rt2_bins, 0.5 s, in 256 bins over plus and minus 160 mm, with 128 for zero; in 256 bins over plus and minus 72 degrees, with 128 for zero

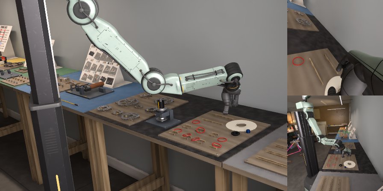R 694 5 68, -8 6 -99, 53 85 1, 33, tips 21 20 133, 21 92 134, 8 53 89, -13 49 80. Base. Camera -66 -1510 691, 22 93 -29, 96 -26 -8

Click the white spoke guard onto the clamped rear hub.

0 149 115 126 124 127 94 182 128 128 128 128 128 128 128 128 128 128 128 128 128 128 128
